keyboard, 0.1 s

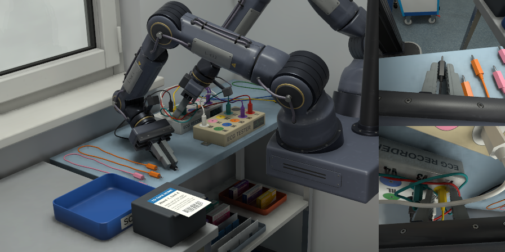R -55 648 1771, -54 83 12, -22 0 -98, 25. L -75 690 1506, 51 56 -65, -79 0 -62, 13. Base. Camera 707, -1 36 93, 100 3 0

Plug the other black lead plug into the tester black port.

R> d1 r8 L> r8 x13
